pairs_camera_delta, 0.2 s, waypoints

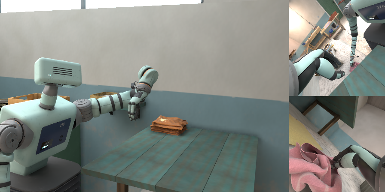R -121 737 954, 56 81 19, 82 -57 -2, 0, tips 13 33 106, 19 46 107, 3 42 107. L -43 93 1158, -3 99 16, 45 -13 88, 19, tips 13 -23 105, 18 -55 105, 3 -55 105. Base. Camera 1324, 3 -99 -16

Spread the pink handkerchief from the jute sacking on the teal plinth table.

R: position x=+0 y=-14 z=-3 grip=+1 thumb thumb_x=+1 thumb_y=+16 thumb_z=-5 index index_x=-2 index_y=-8 index_z=-3 middle middle_x=+1 middle_y=-6 middle_z=-3 | L: position x=+1 y=+0 z=+0 rotation rx=-0.4 ry=-0.3 rz=-0.1 grip=-1 thumb thumb_x=+0 thumb_y=+1 thumb_z=+0 index index_x=+0 index_y=+1 index_z=+0 middle middle_x=+0 middle_y=+0 middle_z=+0 | base forward=+0 left=+0 turn_left=+0.0
